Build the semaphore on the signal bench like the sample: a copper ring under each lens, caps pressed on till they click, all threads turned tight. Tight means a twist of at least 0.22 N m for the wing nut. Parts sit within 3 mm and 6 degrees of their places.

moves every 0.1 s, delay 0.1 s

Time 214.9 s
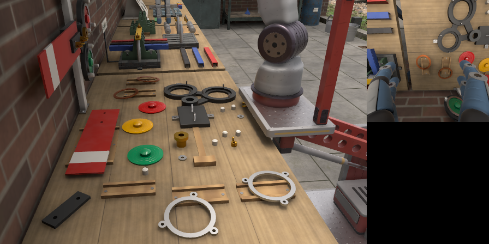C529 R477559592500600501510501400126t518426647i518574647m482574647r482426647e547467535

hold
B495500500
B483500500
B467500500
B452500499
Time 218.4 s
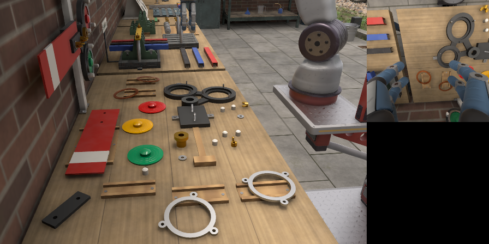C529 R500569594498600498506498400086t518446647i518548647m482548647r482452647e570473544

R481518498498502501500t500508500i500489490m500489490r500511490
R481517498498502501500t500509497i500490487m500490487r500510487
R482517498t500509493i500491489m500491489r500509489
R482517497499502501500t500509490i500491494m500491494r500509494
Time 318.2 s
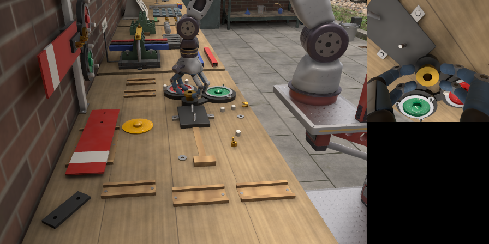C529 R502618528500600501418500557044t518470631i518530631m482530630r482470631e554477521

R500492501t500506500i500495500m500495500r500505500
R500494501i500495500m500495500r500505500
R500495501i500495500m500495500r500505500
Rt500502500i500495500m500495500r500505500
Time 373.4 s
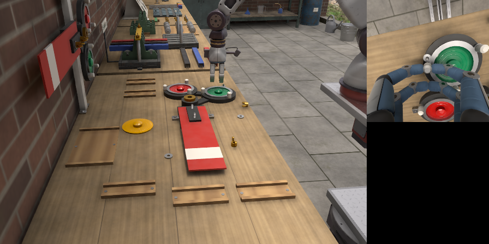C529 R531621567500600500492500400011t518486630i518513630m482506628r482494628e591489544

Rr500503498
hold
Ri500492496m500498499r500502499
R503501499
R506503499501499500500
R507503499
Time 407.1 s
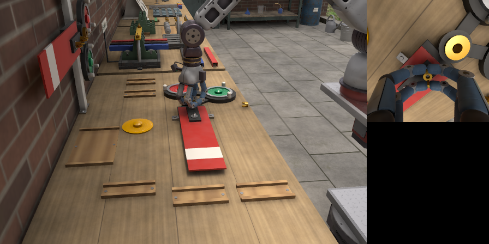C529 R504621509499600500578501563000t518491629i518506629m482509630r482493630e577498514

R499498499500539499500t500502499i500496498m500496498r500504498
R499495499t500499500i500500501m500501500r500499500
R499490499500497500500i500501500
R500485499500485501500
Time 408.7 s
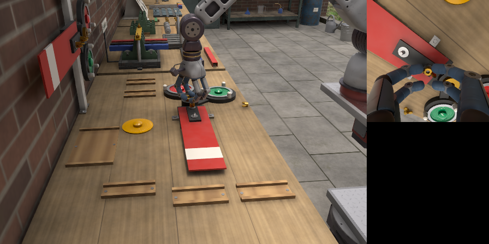C529 R504616509500600500417500556014t518485630i518515631m482515630r482485630e579496513

R500500500499436500500
R500501500499440500500t500502500i500498500m500499500r500501500
R500507500500462500500t500506500i500495500m500496500r500504500
R500513500500486500500
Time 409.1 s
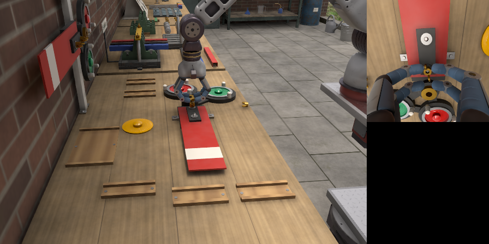C529 R504616509500600500403500475012t518486631i518514631m482514630r482486630e578497514

R500514500500503500500t500504500i500495500m500496500r500504500
R500508501500513500500t500503500i500495500m500496500r500504500
R500503500500533500500t500498500i500495500m500496500r500504500
R500501500500551500500i500495500m500496501r500504501
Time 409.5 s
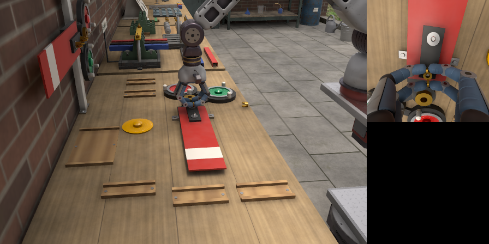C529 R504621509500600500402500482001t518491631i518508631m482510630r482491630e577498514

R500501500501561500500t500500499i500499500m500499500r500500501
R500501500501564500500t500506497i500495496m500494496r500505496
R500501499500564500500t500510495i500490492m500488492r500511492
R500501500500564500500t500511494i500486490m500484490r500514490
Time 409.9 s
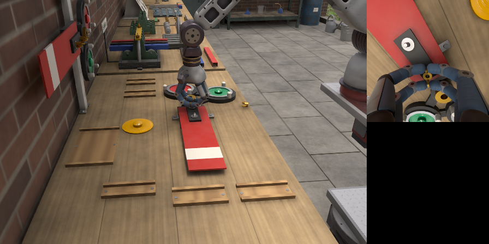C529 R504621509500600500422500562000t518490630i518506630m482509630r482493630e577499514

R500500500500564500500m500485490
R500500499501564500500i500485490
R500500499500564499500
R500500499500564499500
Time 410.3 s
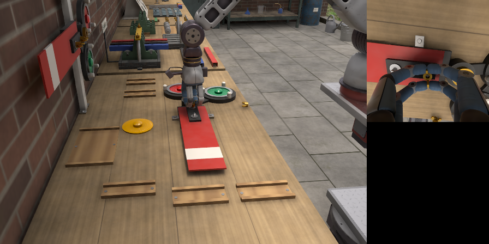C529 R504621509499600500499500600000t518492630i518507630m482508630r482493630e577498514

R500500499500564500500
R500500499501564500500
R499500499500564499500
R499500499500560499500t500507496i500488493m500489493r500511493
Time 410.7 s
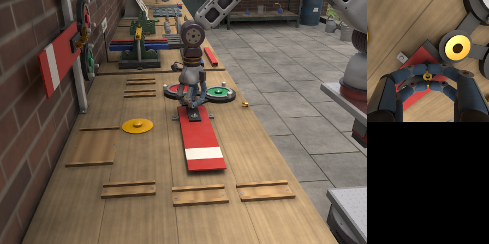C529 R504621509500600500584500554000t518492630i518507630m482508630r482493630e577498514

R499498499500539500500t500502499i500496498m500496498r500504498
R499495499t500499500i500499500m500499500r500499500
R499490499500497500500i500501500m500501500
R499486499500486500500t500499499
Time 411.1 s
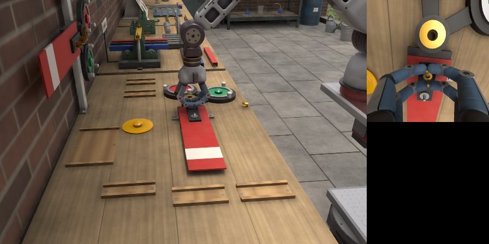C529 R504620509500600500597500523001t518490630i518508631m482509631r482492630e577498513

R499488500500466500500i500501499m500501499r500499500
R500494500500448500500t500497500i500502499m500503500r500497500
R500499500499438500500t500495500i500506499m500505500r500494500
R501500500499437500500t500496501i500506500
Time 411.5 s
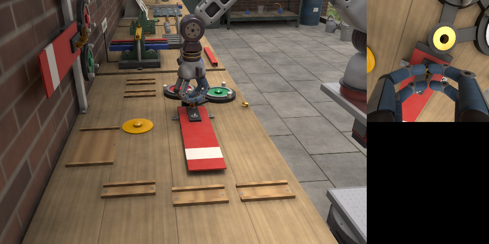C529 R504616509500600500572500569005t518488630i518510630m482511630r482490630e579496513

R500501501500436500500m500503500
R500500500500436500500r500498501
R500500500500436500500
R500500500499436500500
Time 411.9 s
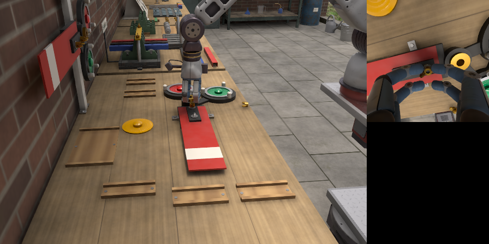C529 R504616509500600500491500600014t518485630i518515630m482515630r482485630e579496513

R500500500499436500500
R500500500499437500500
R500500500500437501500
R500500500500436501500
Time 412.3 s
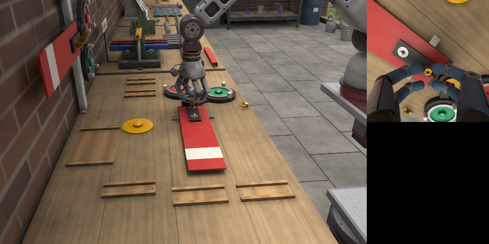C529 R504616509500600499417500556014t518485630i518515630m482515630r482485631e579496514

R500500500500436500500
R500500500500440500500
R500500500500461500500
R500500500500484500500
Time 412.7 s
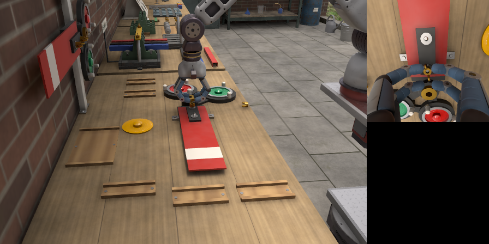C529 R504616509499600500403499475014t518485630i518515630m482515630r482485631e579496513

hold
hold
R500507500500503500500t500502500i500499500m500499500r500502500
R500513500500506500500t500506500i500495500m500495500r500505500
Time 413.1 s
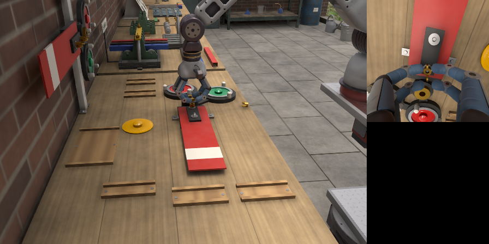C529 R504616509500600500405500469014t518485630i518515630m482515630r482485631e578497513

R500514500500509500500r500505500
R500508500500514500500t500504500i500495500m500495500r500505500
R500503500500532500500t500498500i500495500m500495500r500505500
R500501500500550500500i500495500m500495500r500505500
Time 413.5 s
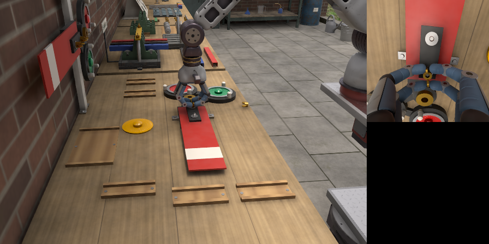C529 R504621509500600500401500486004t518490631i518510630m482510630r482491631e577499513

R500501500500561500500i500495500m500501500r500501500
R500501500500563500500t500504498i500496497m500494496r500505496
R500501500500563500500t500509495i500491493m500488492r500511492
R500500500500563500500t500512493i500488490m500483489r500515489
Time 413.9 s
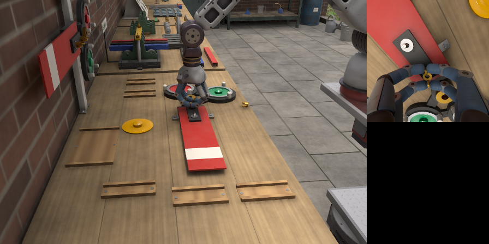C529 R504621509500600500423500564001t518489630i518505630m482509630r482493630e577499514

R500500500500563499500t500510494r500515490
R500500500500564499500i500487491
R500500499501564500500t500508495
R500500499501563500500
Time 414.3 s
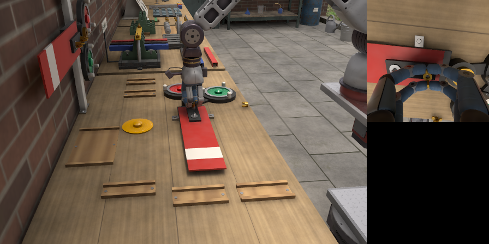C529 R504621509500600499501501600000t518491629i518506629m482508630r482493630e577499514

R500500499500563500500
R500500499500563500500
R499500499500563499500
R499499499500559499500t500506496i500489493m500488493r500512493
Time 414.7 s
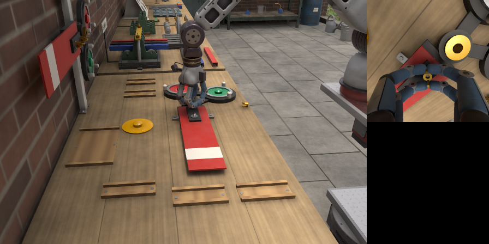C529 R504621509499600500578501563000t518491629i518506629m482508630r482493630e577499514

R499498499500539500500t500502499i500496498m500495498r500504498
R499495499t500499500i500499500m500499500r500499500
R499490499500497500500i500501500m500501500
R499485499500486500500t500499499
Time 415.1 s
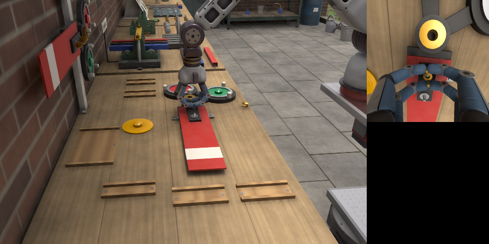C529 R504621509500600499597500523001t518490630i518507630m482510631r482492631e577498514

R499487500500466500500i500501499m500501499r500499500
R500494500500448500500t500497500i500502499m500503499r500497500
R500499500500438500500t500496501i500506500m500505500r500494500
R500500500500437500500
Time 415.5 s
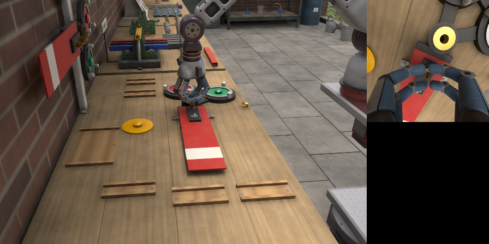C529 R504616509500600500572500569006t518488629i518509630m482511630r482490630e579496514

R500501500500436500500i500504501r500496500
R501501500499436500500
R501500500499436500500
R500500501499437500500i500501500
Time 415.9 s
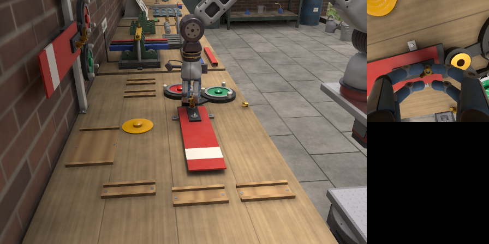C529 R504616509500600500491500600013t518485630i518514631m482515631r482485630e579496514

R500500500500436501500
R500500500500436501500
R500499500500436500500
R499500500499437500500
